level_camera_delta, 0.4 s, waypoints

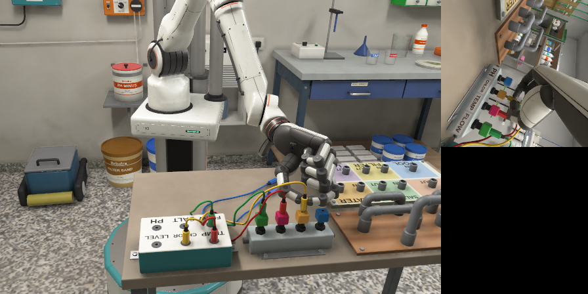R 186 434 648, -24 31 -92, 97 2 -25, 0, tips 26 52 154, 26 79 156, 9 64 89, -15 62 79, -32 60 72. Base. Camera 547, 1 43 90, 100 -3 0

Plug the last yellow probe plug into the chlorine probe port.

R500505501500500500501t502514492i502488494m500499500r500500500l501500500
